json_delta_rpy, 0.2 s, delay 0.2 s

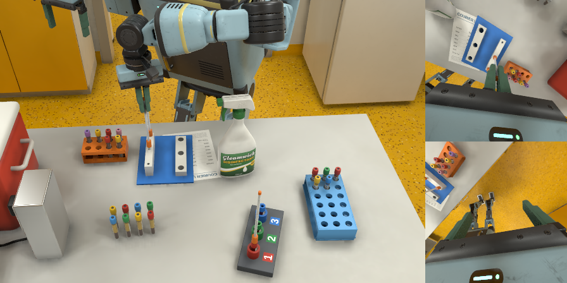R 339 -269 303, 0 0 -100, 0 -100 0, 110. L 457 47 201, 10 9 -99, 68 -73 0, 5. Base. Camera 1258 617 960, -67 -31 -67, -42 91 0

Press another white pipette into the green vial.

{"left": {"position": {"x": 12.3, "y": 33.3, "z": 17.7}, "rotation": {"roll": 0.4, "pitch": 0.1, "yaw": -1.6}, "grip": 0.00}}
